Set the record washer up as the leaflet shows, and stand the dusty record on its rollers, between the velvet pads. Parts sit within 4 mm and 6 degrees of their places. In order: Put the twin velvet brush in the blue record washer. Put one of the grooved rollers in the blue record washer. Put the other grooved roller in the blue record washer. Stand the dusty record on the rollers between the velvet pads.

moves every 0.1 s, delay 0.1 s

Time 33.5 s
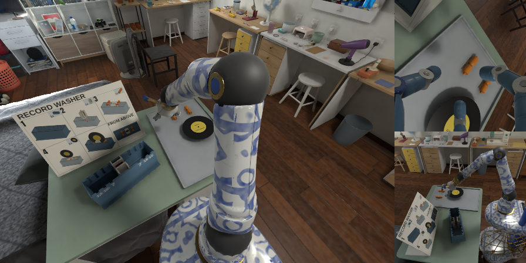C548 R465633409477579557571474565058t500463647i532519647m468518646e519539319

R528516552491512496500
R528518552490512496500
R527519551490512496500
R526520550490512495500e498546544
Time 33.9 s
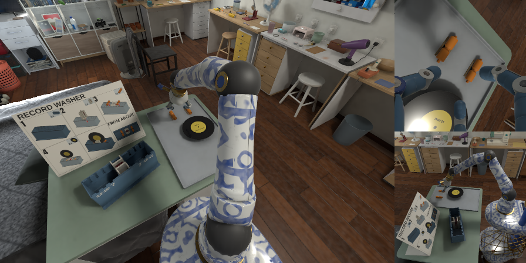C548 R478640432491588546581479555058t500463647i532519647m468518646e522554339

R523522547491511495500
R518524536494508497500
R509524523497504498500
R503517511
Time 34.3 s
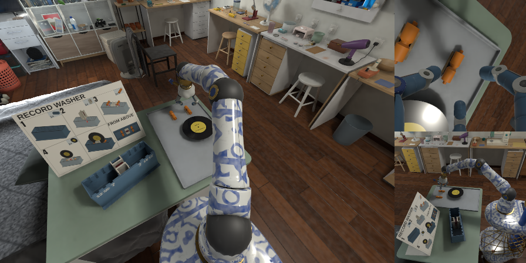C548 R486650447499593537586482548058t500463647i532519647m468518646e519573353

R499509504
hold
hold
R500502501t500501500i500499500
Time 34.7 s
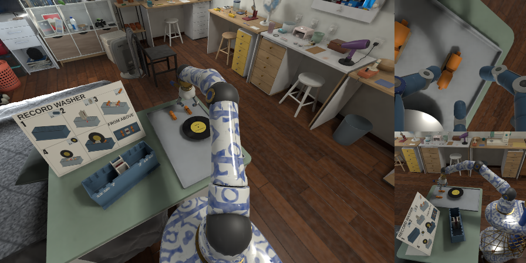C548 R486652449500593537586481548058t500463647i532519647m468518646e519575354

R499510506t500506500i496497500m504498500
R498519511
R498524510i496498500m504498500
R500523505t500503499
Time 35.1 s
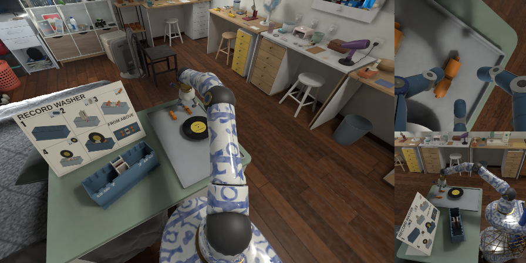C548 R485659452500593537586481548049t500468647i528516647m471516646e517582356

R500519502500499500500t500506498i493496498m507496498
R500516500t500500499i499500500m502499500
R500509500t500498500
R500502500t500497501
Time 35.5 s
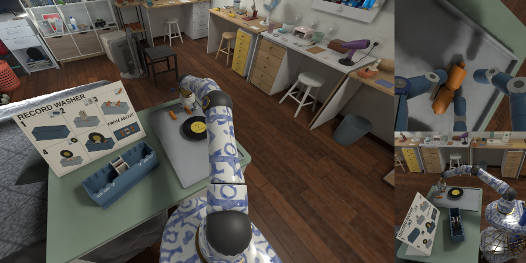C548 R485666453500593537585481548044t500470646i526515646m474515646e516585358

hold
hold
Rt500504500i496497500m504498500
Rt500505500
hold
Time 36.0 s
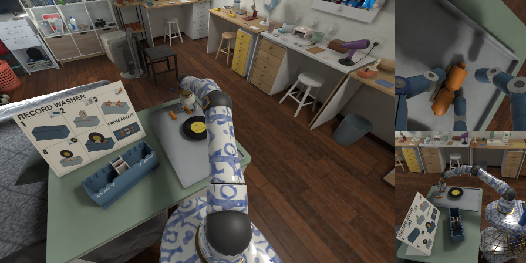C548 R485666453500593537585481548038t500473646i524513646m477513646e516585358

Rt500504500i496498500m504498500
Rt500505500i496498500m504498500
Ri496498500m504498500
Rt500499500i496498500m504498500
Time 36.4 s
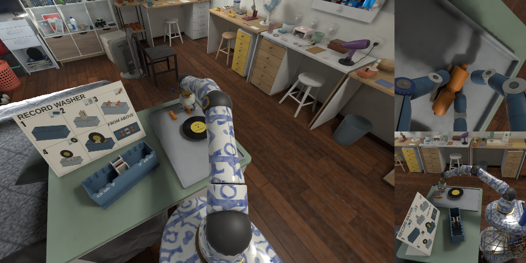C548 R485666453500593537585481548030t500476647i520512647m480511646e516585358

Ri496498500m504498500
Ri496498500m504498500
Ri496497500m504498500
Ri496497500m504498500
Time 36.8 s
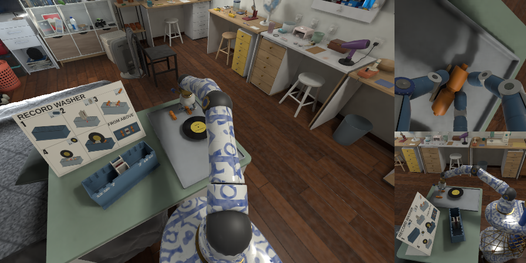C548 R485666453500593537585481548025t500474647i515509647m485509647e516585358

Ri496497500m504497500
Ri495498500m504497500
Ri495497500m504497500
Ri495497500m505497500
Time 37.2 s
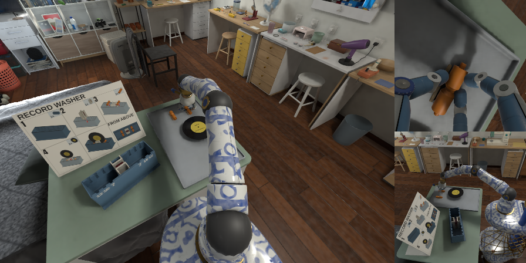C548 R485666453500593537585481548020t500474647i511507647m488507647e516585358

Rt500502500i498499499m502499499
Rt500506498i495497496m506497496
Rt500510496i491494493m509494493
Rt500512496i490493494m511493493
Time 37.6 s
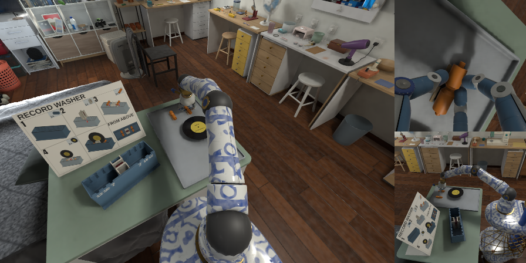C548 R485666453500593537585481548014t500474647i508506645m491506646e516585358

Ri493494495m508493494
R500494499t500511496i494493496
R500484497m507492495
R497472490501500501500e507478491
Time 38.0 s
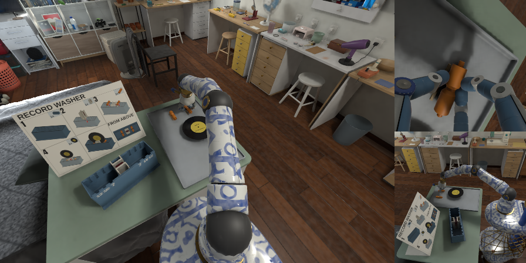C548 R485663452500593537585481548013t500475647i506506645m492506645e516583357

R492462481502499502500e510464484
R485461471504496503500i495492496e511454476
R477468461507494505500i496492496m506491495e509450469
R473475454508494506500e506452463
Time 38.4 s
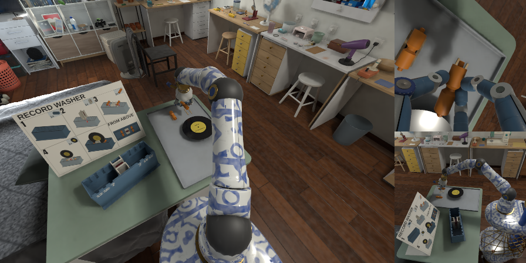C548 R478648440493590544584481551013t500475647i506505645m492506645e521564347

R471478450508493507500e501456461
R470480450508492507500
R469481450507492507500
R469483450507493506500i497492497m505492496
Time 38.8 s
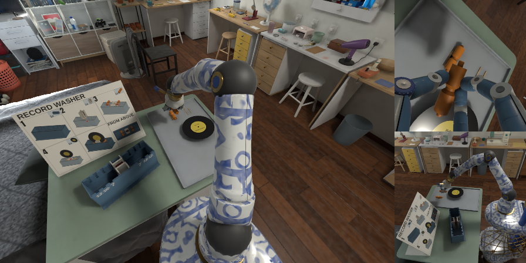C548 R466638418479582554580482558013t500474647i506505645m492505645e519545328

R469484450506494505500
R468485449505494503500t500510496i499493499m503493498
R468487449503495501500t500511495i498493497m504492496
R467490449502495500500t500512495i498492497m504491496e487487464
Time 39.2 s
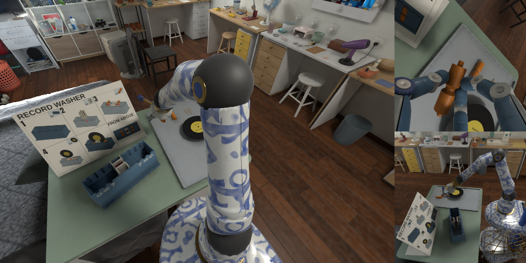C548 R452631396470575559575481563013t500474647i507505645m492505645e509535308

R468492450501496498500t500513495
R468493449499498496500t500512495
R467495449498499494500
R467496450497499492500
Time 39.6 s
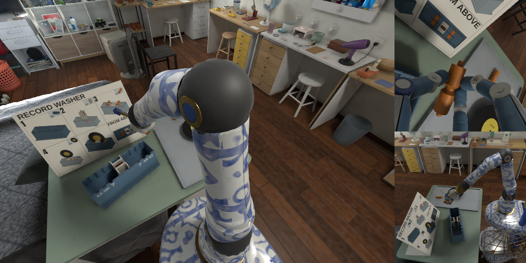C548 R438628374472576558572477565013t500474647i507504645m492505645e506532297

R466498449495499491500i499493498
R466499449494500490500
R466501449494501489500
R466502449494501489500
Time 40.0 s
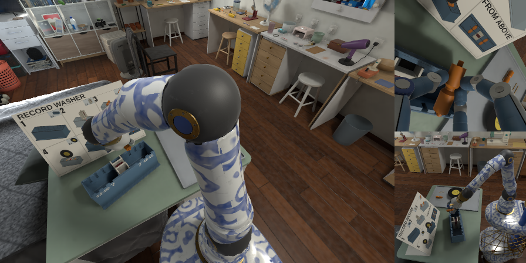C548 R423628348486584552568470567013t500474647i507504645m492505645e500533296

R467502449494500489500
R472510458494500490500e468515515
R479524471495501492500e468517517
R488531485t500511496i500494499m502493498e474515513
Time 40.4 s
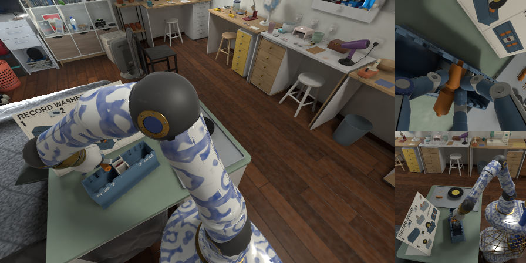C548 R413635332498589546564466569013t500474647i507504645m492505645e486539301

R496529495499500499500t500510496i501495499m502494498
R500519500t500511496i500494498m503493497
R500509501i500495499m502494498
R500502500i501495499
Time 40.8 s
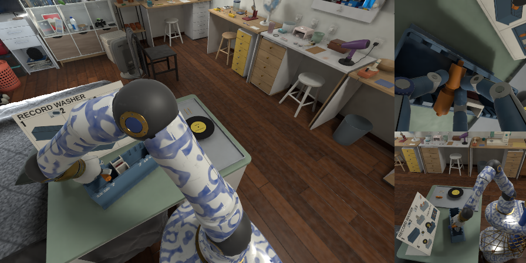C548 R412642332498589546564466569013t500474647i507504645m492505646e481542304

hold
Rm502494497
hold
R501500500500501501500
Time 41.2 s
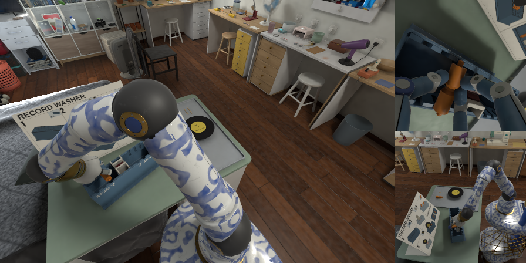C548 R412642332498589546564466569013t500474647i507505645m492505645e481542304

R501501500
R501501501500501501500
R500501501500502501500
R500500500500502501500
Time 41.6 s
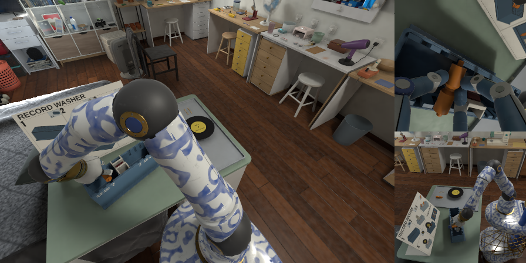C548 R412642332498589546566467568013t500474647i507505645m492505645e481542304

R501500500500501501500
R501501500501501501500
R501501501501502501500
R500501500500502501500
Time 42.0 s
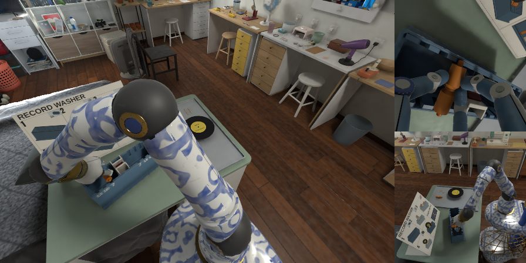C548 R412643332497588547568467566013t500474647i507505645m492505645e481542303

R501501500
R501501500500501501500
R501501501500502501500
R501501500500502501500
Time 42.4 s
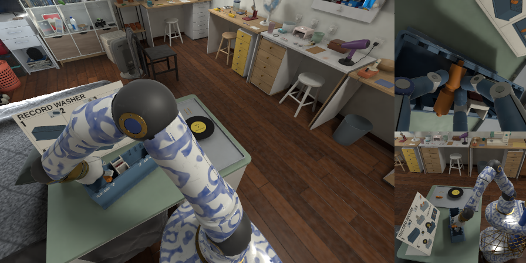C548 R413643332497589546570469564013t500474647i507505645m492505645e481542303

R500502500
R500504500
R500506500
R500506500
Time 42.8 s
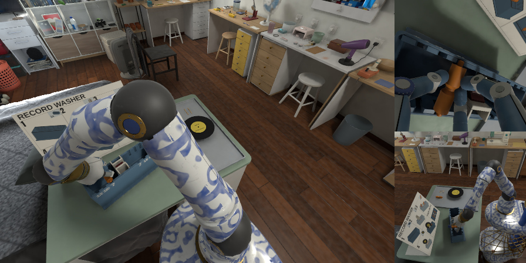C548 R413646332497588546570469564013t500474647i507505645m492505645e480543304

R500505500
R501505500
R501505500
R500505500
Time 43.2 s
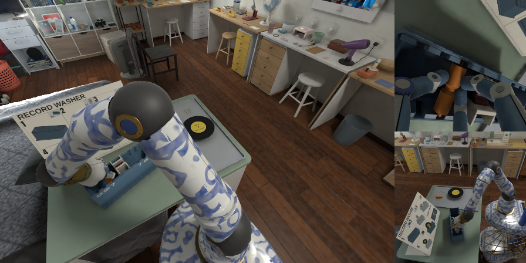C548 R413648332497588546570469564013t500474647i507505645m492505645e479543304

R500505500
R500505500
R501505500
R501506500
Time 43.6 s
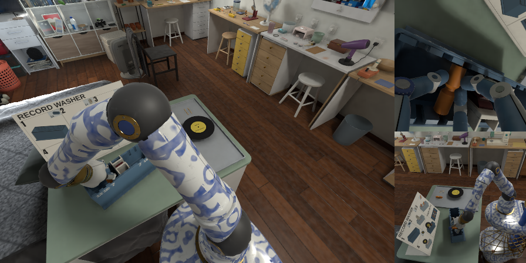C548 R413650332497588546571469564013t500474647i507504645m492505645e478544304

R500504499
hold
R500499500t500513495i498494498m503492497
hold
Rt500512495i499494498m502492497
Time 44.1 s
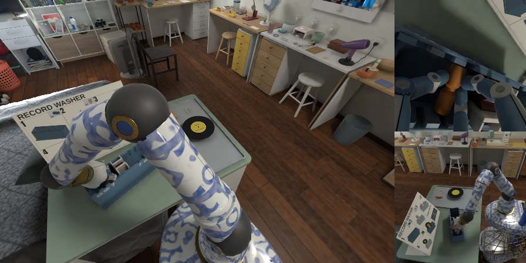C548 R413651332497589546570469564013t500474646i507505645m492505645e478545305

Rt500511496
hold
hold
Rt500495500i503502500m501499501
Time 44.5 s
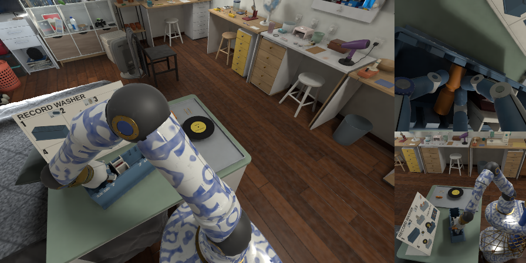C548 R413651332497589546571469564013t500474647i507505645m492505645e478545304

Rt500496499m502498500
hold
Rt500495499i503502500m501498500
Rt500496500i501501500m500499501
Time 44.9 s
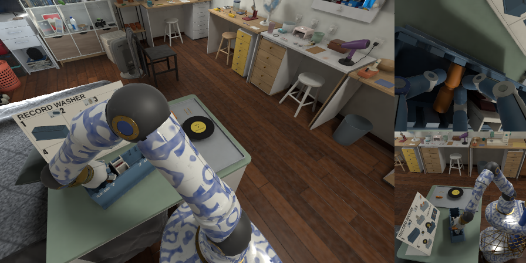C548 R413651332497589546571469564018t500470646i510506645m493504646e478545304

Rt500497501m499500501
Rm498501501
Rm498501500
Rm497502500
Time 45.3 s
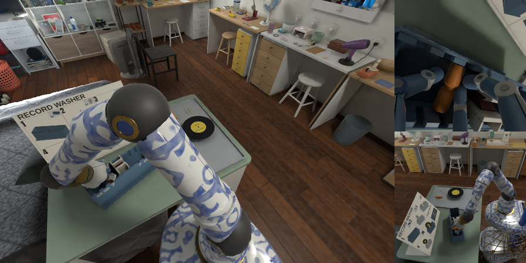C548 R413651332497589546571469564021t500467647i511507645m491505647e478545304

hold
Rm499501500
Rm500500499
R501499500t500507500i512506502m487507500
R502490500t500502500i516509501m478512499
R502479501t500501500m475513499
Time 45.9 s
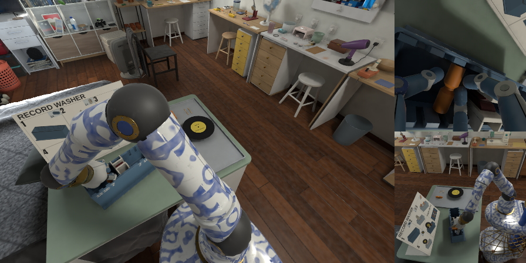C548 R413649332497589546570469564030t500471647i518511646m484510646e479544304

R502467502502497499500m478511499
R503461506504492498500m491505500
R512470517507483495500m502499501
R523483530510476492500m507497502
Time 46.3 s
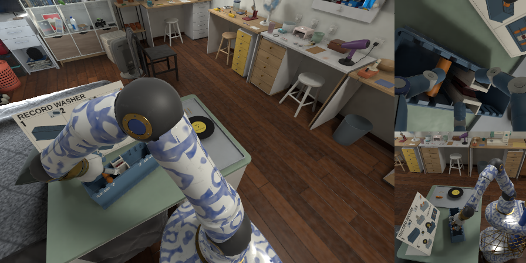C548 R415635336493586551560462571051t500469647i526516646m466519645e488538300

R529490536511473490500m507496501
R530492537512472490500
R530492538512472491500
R530493538511472491500
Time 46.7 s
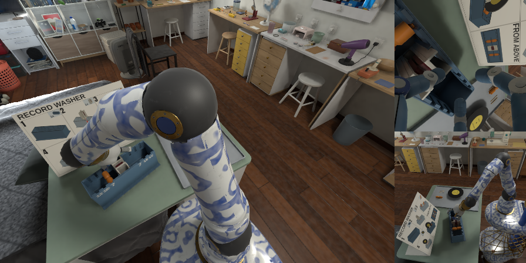C548 R426631351483579560525445580046t500469647i527516646m473516647e500533295

R530494538511472490500
R528496539510471489500
R527498540509472489500
R526500541509472489500
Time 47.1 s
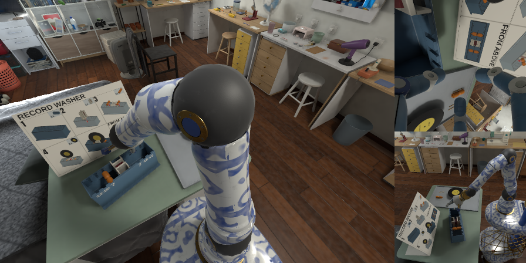C548 R438629368468573561481433571046t500469647i527516646m473515647e508531294

R524502541508472489500
R524504542507472488500e512506529
R522506544506471488500e512509535
R521507544505472487500e506512536
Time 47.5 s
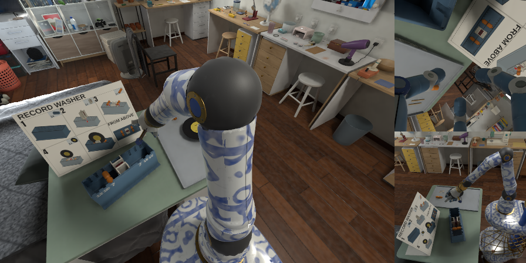C548 R448631386457573553443433547046t500469647i527516646m473515647e512534305

R518510544505472486500e501515537
R517512545505472485500e498519540
R517514546504473485500e493523541
R516515546504473484500e485527539
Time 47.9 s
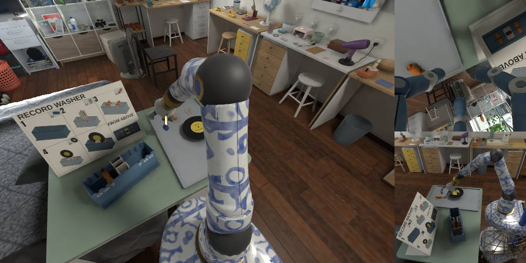C548 R456636406454580538416447511046t500469647i527516646m473515647e510542323

R514516546504473484500e478532538
R513516545504474484500e476537537
R512517543504475485500e476541535
R509519539504477487500e478544532
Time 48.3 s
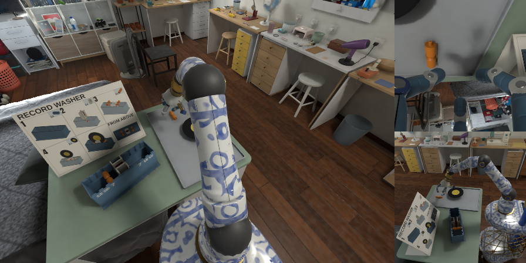C548 R462643426462589524409469472046t500469647i527516646m473515647e500558340

R502521528503485491500e482538523
R496520515502493496500e486526513
R496511506
R499503502501500500500
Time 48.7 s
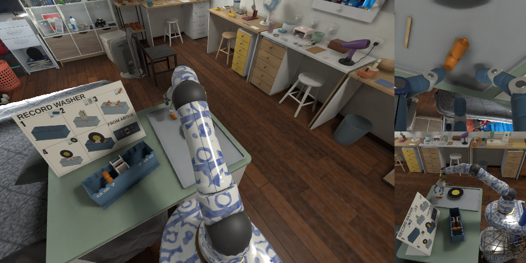C548 R463652436468593519414480453046t500469647i527516646m473515647e494571347

hold
R499499500
hold
hold
